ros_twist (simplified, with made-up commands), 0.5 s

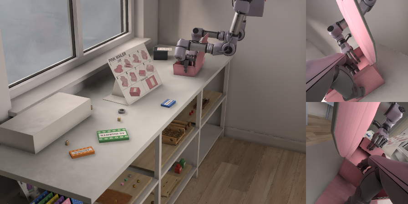R 370 -139 796, -2 2 -100, 9 100 2, 90, tips 15 -6 124, 25 99 126, 5 100 125, -15 99 122, -39 97 106. L 389 69 829, -2 -29 -96, 9 95 -29, 38, tips 15 -20 124, 23 -73 125, 5 -73 125, -11 -41 62, -27 -38 57. Base. Camera -43 2796 1793, 22 -89 -41, -97 -24 1

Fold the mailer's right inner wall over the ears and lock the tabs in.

right_twist: {linear: {x: 0.000, y: 0.000, z: 0.000}, angular: {x: 0.00, y: 0.00, z: 0.00}}
right_gripper: {position: 0.075}
right_thumb: {thumb_x: 0.000, thumb_y: 0.000, thumb_z: 0.000}
right_index: {index_x: 0.000, index_y: 0.000, index_z: 0.000}
right_middle: {middle_x: 0.000, middle_y: 0.000, middle_z: 0.000}
right_ring: {ring_x: 0.000, ring_y: 0.000, ring_z: 0.000}
right_little: {little_x: 0.000, little_y: 0.000, little_z: 0.000}
left_twist: {linear: {x: 0.003, y: 0.012, z: -0.025}, angular: {x: 0.17, y: -0.01, z: -0.01}}
left_gripper: {position: 0.017}
left_thumb: {thumb_x: 0.000, thumb_y: -0.007, thumb_z: -0.002}
left_index: {index_x: -0.001, index_y: 0.005, index_z: -0.002}
left_middle: {middle_x: 0.000, middle_y: 0.004, middle_z: 0.000}
left_ring: {ring_x: 0.000, ring_y: 0.000, ring_z: 0.000}
left_little: {little_x: 0.000, little_y: 0.000, little_z: 0.000}
cmd_vel: {linear: {x: 0.000, y: 0.000}, angular: {z: 0.000}}
